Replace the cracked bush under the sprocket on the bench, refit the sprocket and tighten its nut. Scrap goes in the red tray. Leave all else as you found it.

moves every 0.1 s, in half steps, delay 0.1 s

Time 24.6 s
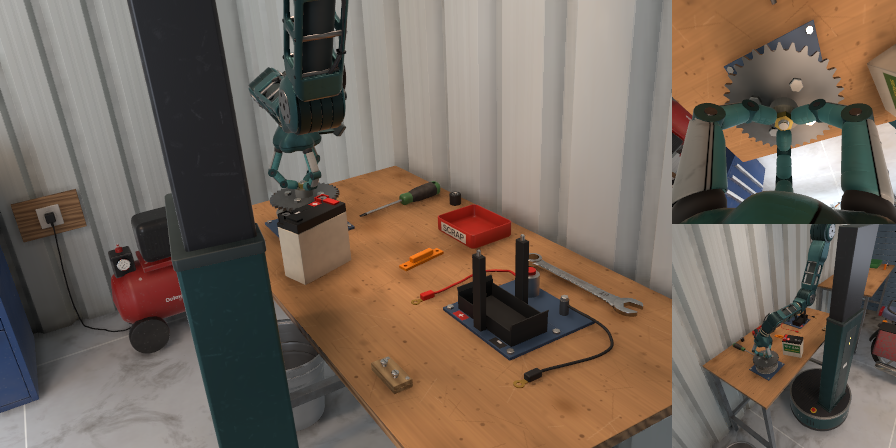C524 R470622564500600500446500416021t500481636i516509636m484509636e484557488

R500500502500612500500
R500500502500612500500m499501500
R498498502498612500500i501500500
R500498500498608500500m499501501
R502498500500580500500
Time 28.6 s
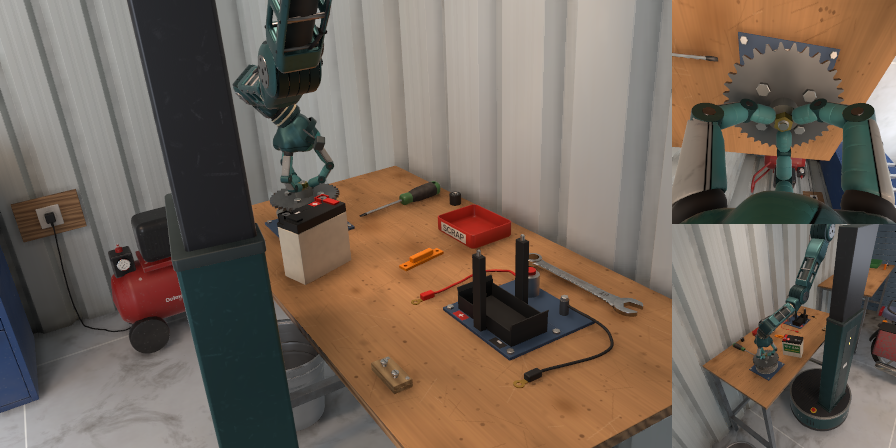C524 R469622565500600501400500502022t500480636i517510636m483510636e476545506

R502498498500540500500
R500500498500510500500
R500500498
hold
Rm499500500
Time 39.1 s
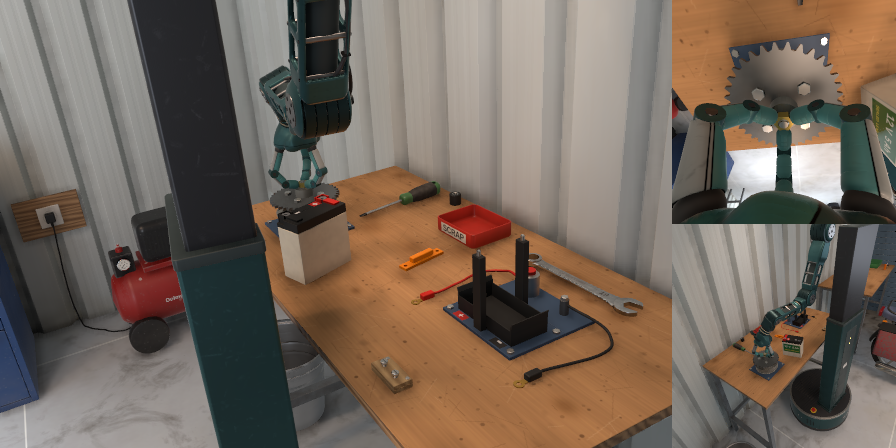C524 R470622564499600500473500404018t500483635i515509636m485509636e487559485

R498500500500612500500
R498500502500614500500m500500499
R500500502500614500500
R500498502500612500500i501501500m499500500
R500500500498612500500t500499501
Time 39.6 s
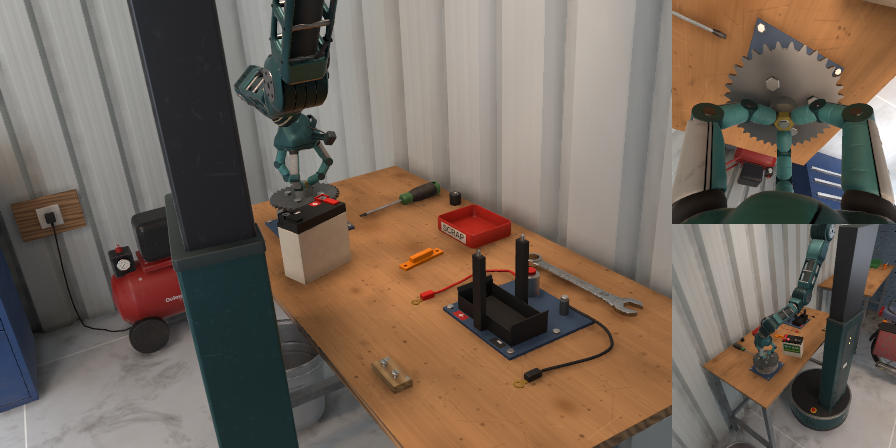C524 R469622565499600501404500472021t500481635i516509636m484509635e479551498

R500500500498610500500m499501501
R502498500498580498500
R502498498500536498500
R502498498500508500500
R500500496
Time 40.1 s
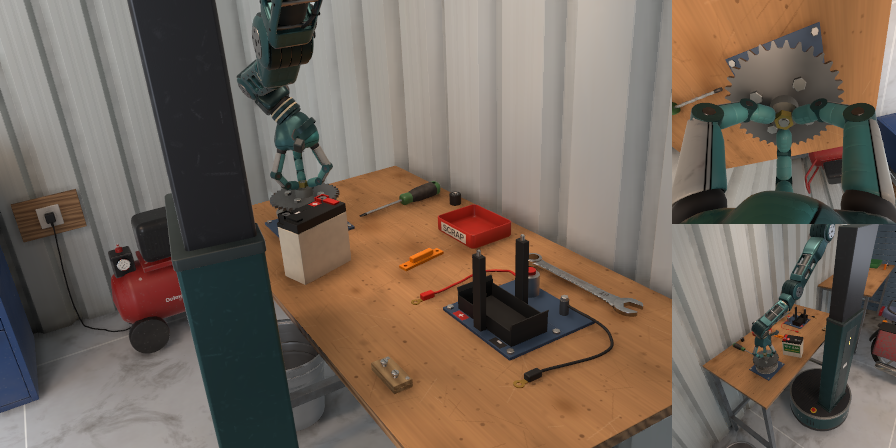C524 R470622565501600500407500538023t500480636i517510636m483510636e475537515

Rt500501500
Rt500505500i496498500m504498500
R500500502500498500500
R500500502500494500500t500504500
R500500500500490500500t500500499i499499499m501499499
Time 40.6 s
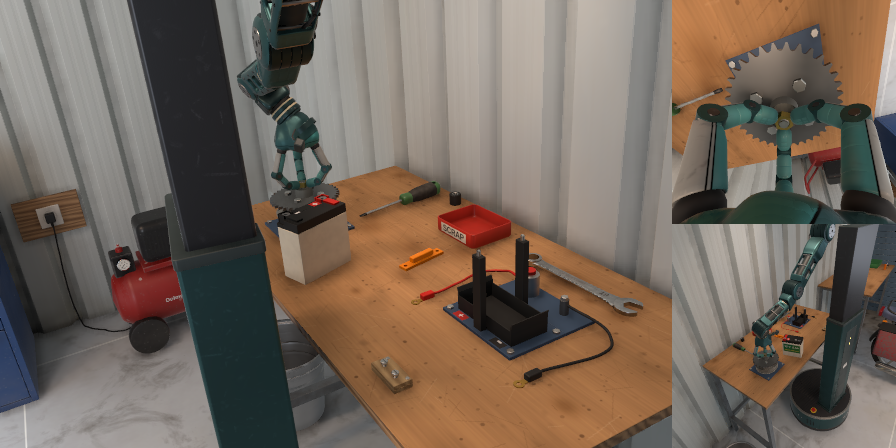C524 R470621565500600500407500537018t500483637i515509636m485509636e475538514

R500500500500460500500t500503497i495497496m504498496
R500500500500420500500t500505496i492496494m507496494
R500500500500394500500
R500498500500388500500t500506497m507496496
R500498500500388500500
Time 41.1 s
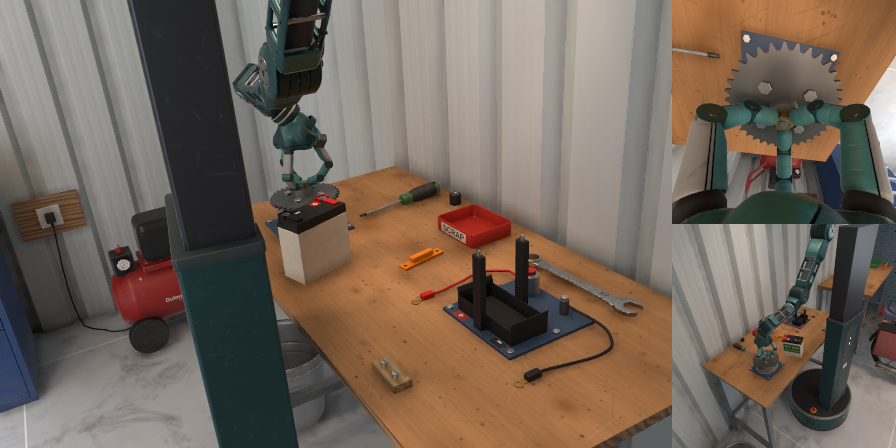C524 R469622565500600500403500478016t500484635i514508635m486508635e477547503

R500498500502388500500
R500500500502388500500
R500500500500388500500
R500500500500392500500
R500500500500398500500
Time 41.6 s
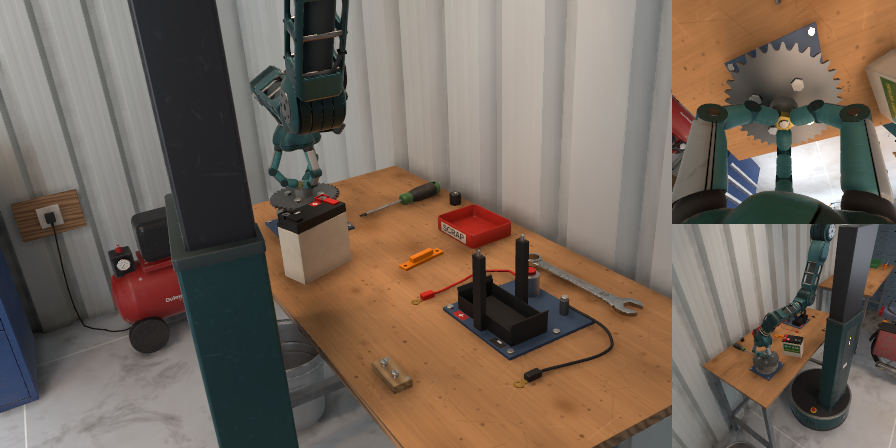C524 R470621565500600499468499405016t500484636i514508635m486508635e485558487

R500500500502418500500
R500500500502456500500
hold
hold
R500500500500506500500t500504497i494496496m506496496
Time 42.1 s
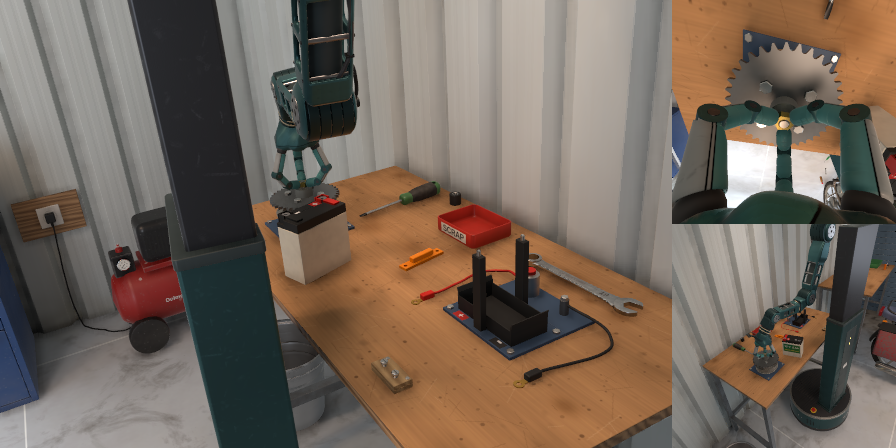C524 R470621565500600500514500401016t500484636i514508635m486508635e489560483

R500500500500518500500t500502499i498498499m502499499
R500500500500550500500t500499500i501500500m499500500
R500500500498582500500i501501500m499501500
R500500500500602500500t500498500i502501500m498501500
R498500500500610500500t500498500i502501500m498501500
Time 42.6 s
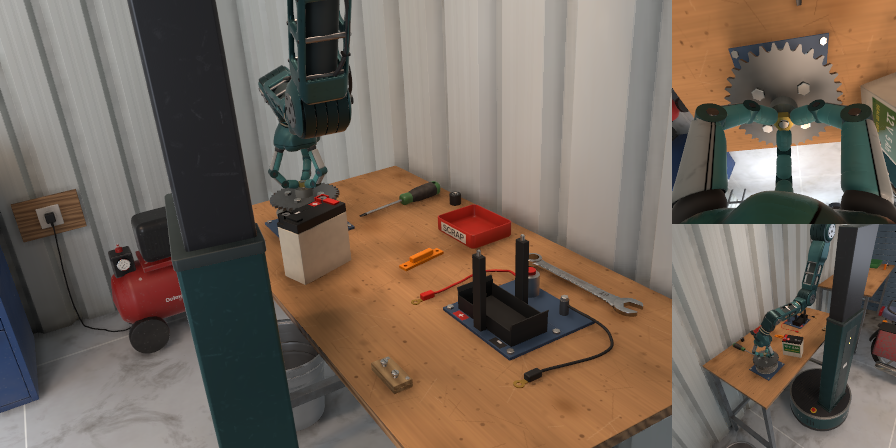C524 R470621564500600500472499404018t500483636i515509636m485509636e487559485

R498500500500612500500
R500500500500614498500
R500500502500612498500
R500498502500612500500t500499500
R498498502500612500500
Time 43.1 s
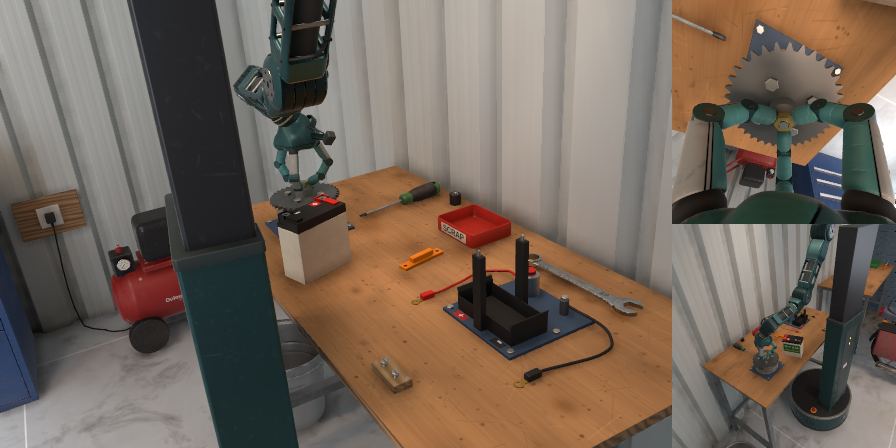C524 R469622565500600500404500474022t500481636i517510636m483510636e479551498

R500498500500610500500
R502498500500576500500i501500501m499500501
R502498498498534500500
hold
hold
